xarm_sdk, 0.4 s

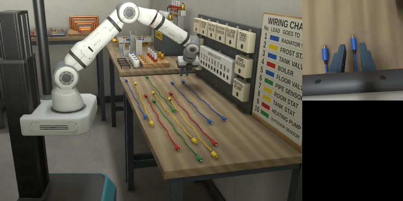R 643 294 60, -10 56 -82, 99 16 -1, 23. Base. Camera 418 -1463 526, 2 94 -33, 100 -2 0
arm.set_servo_cartesian([642.9, 293.6, 60.2, -179.4, -34.8, 98.8])
arm.set_gripper_position(181)
base.move(0.0, 0.0, 0.0)

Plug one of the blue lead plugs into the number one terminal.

arm.set_servo_cartesian([642.5, 306.9, 30.1, -179.8, -34.8, 100.8])
base.move(0.2, 0.0, 0.0)
